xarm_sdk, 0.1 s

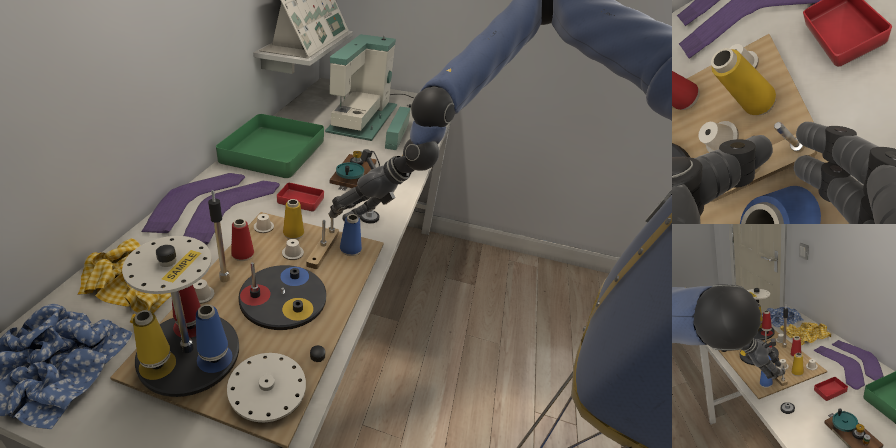R 753 -124 849, 63 17 -75, -14 -93 -33, 18, tips 0 -21 177, 15 19 178, -15 20 178. Base. Camera 223 684 1503, 45 -67 -58, -81 -58 4
arm.set_servo_cartesian([753.2, -123.7, 849.1, -156.2, -34.6, -22.7])
arm.set_gripper_position(101)
arm.move_thumb(0.0, -21.1, 176.9)
arm.move_index(15.2, 19.3, 178.3)
arm.move_middle(-15.2, 19.7, 178.4)
base.move(0.0, 0.0, 0.0)

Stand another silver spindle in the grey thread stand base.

arm.set_servo_cartesian([764.6, -120.2, 833.4, -156.0, -34.7, -22.7])
arm.set_gripper_position(41)
arm.move_thumb(0.0, -15.1, 176.9)
arm.move_index(15.2, 13.3, 178.3)
arm.move_middle(-15.2, 13.7, 178.4)
